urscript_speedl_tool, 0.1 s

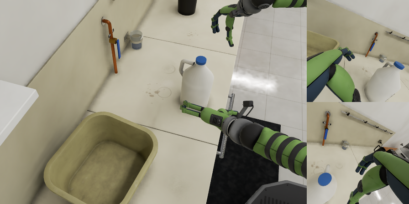R 276 682 900, 0 100 1, -47 -1 88, 82, tips 15 -8 143, 23 89 144, 6 89 144. L 211 806 642, 11 62 78, 98 4 -18, 118, tips 15 50 124, 23 -134 127, 6 -135 127. Camera 1039, 0 77 64, 100 0 0

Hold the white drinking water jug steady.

speedl(in_tool([0.113, -0.003, 0.036, 0.06, 0.04, 0.61]), a=5) # right
rq_move(78) # right
set_thumb([0.000, 0.000, 0.000]) # right
set_index([0.000, 0.000, 0.000]) # right
set_middle([0.000, 0.000, 0.000]) # right
speedl(in_tool([-0.019, -0.039, 0.170, 0.06, 0.75, -0.14]), a=5) # left
rq_move(0) # left
set_thumb([0.000, 0.000, 0.000]) # left
set_index([0.000, 0.000, 0.000]) # left
set_middle([0.000, 0.000, 0.000]) # left
